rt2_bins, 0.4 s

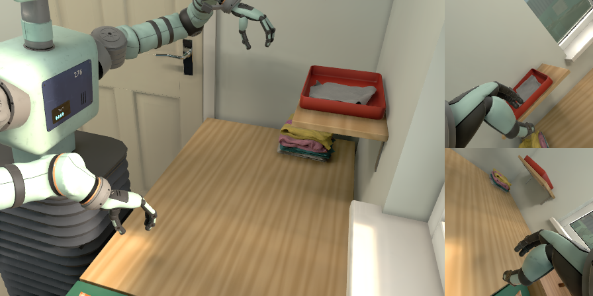R 381 -206 162, 8 6 -100, 81 57 10, 40, tips 12 13 105, 18 66 106, 3 66 105. L 520 276 443, 26 0 -97, -97 0 -26, 40, tips 12 -13 104, 18 -65 105, 3 -65 105. Base. Camera 727 -720 723, -25 82 -52, 95 30 2

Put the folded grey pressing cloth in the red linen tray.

1 128 128 128 128 128 128 129 128 128 128 128 128 128 128 128 128 128 128 128 128 128 128 128 128 128 128 128 128 128 128 128 128 128 128 128
